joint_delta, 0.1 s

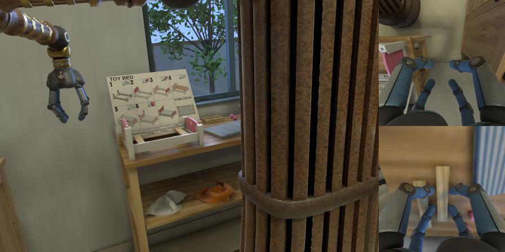R joints 64 66 -101 97 65 -83 -6, 644 -364 780, 0 0 -100, 72 69 0, 57, tips 0 -39 179, 38 0 179, 0 38 179, -38 0 179. L joints 93 88 -99 117 84 -82 -23, 490 563 963, 0 0 -100, -69 73 0, 61, tips 0 40 178, 40 0 179, 0 -41 179, -40 0 178. Torso joints 345. Base. Camera -561 496 1144, 90 -34 -26, -38 -92 -8

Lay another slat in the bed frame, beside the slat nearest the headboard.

R500500500499500500500497t500502500i497500500m500497500r502500500 L500500500500500500500499i501501501m501500499r500500500 B500500500
